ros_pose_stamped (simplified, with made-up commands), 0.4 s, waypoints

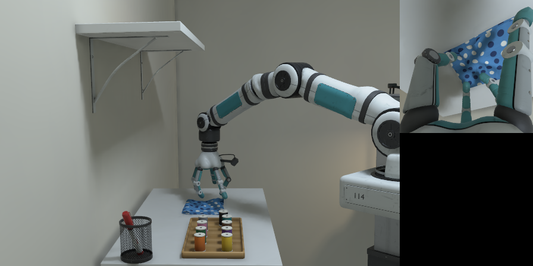R 38 -716 996, 1 0 -100, 83 -56 1, 62, tips 0 -42 147, 108 -35 133, 22 30 147, -22 30 147, -111 -36 131. Camera 1167 538 1410, -65 -75 -12, -75 66 -2
pose: {position: {x: 0.0378, y: -0.7155, z: 0.9958}, orientation: {x: 0.882, y: 0.471, z: 0.002, w: 0.003}}
gripper: {position: 0.0624}
thumb: {thumb_x: 0.0000, thumb_y: -0.0421, thumb_z: 0.1471}
index: {index_x: 0.1081, index_y: -0.0352, index_z: 0.1334}
middle: {middle_x: 0.0223, middle_y: 0.0305, middle_z: 0.1470}
ring: {ring_x: -0.0223, ring_y: 0.0304, ring_z: 0.1470}
little: {little_x: -0.1112, little_y: -0.0359, little_z: 0.1308}

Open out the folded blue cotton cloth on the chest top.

pose: {position: {x: 0.0353, y: -0.7150, z: 0.9924}, orientation: {x: 0.918, y: 0.396, z: 0.003, w: 0.003}}
gripper: {position: 0.0555}
thumb: {thumb_x: 0.0000, thumb_y: -0.0357, thumb_z: 0.1462}
index: {index_x: 0.1125, index_y: -0.0365, index_z: 0.1287}
middle: {middle_x: 0.0206, middle_y: 0.0283, middle_z: 0.1465}
ring: {ring_x: -0.0206, ring_y: 0.0282, ring_z: 0.1465}
little: {little_x: -0.1132, little_y: -0.0365, little_z: 0.1295}
